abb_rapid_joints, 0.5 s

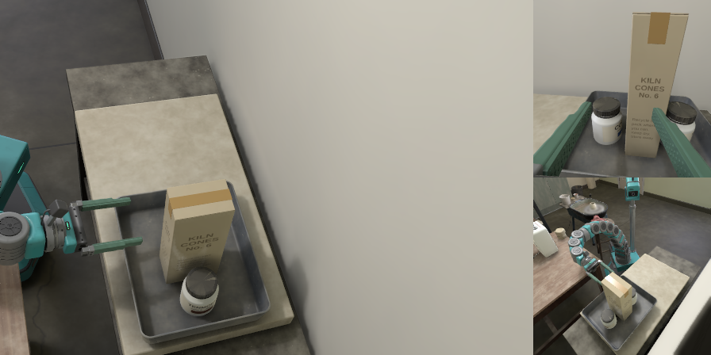R joints 43 7 10 17 61 28 96, 596 -248 222, 82 54 -19, 54 -84 -6, 80. Torso joints 115. Camera 788 -882 1401, 4 57 -82, 96 20 18
MoveAbsJ [42.9,6.8,9.5,16.7,60.9,28.1,96.3], vmax, fine, tool0;
g_MoveTo 80.0;
Set_torso [115.2];

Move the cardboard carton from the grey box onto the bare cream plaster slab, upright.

MoveAbsJ [40.5,8.4,9.4,14.9,62.1,26.5,96.0], vmax, fine, tool0;
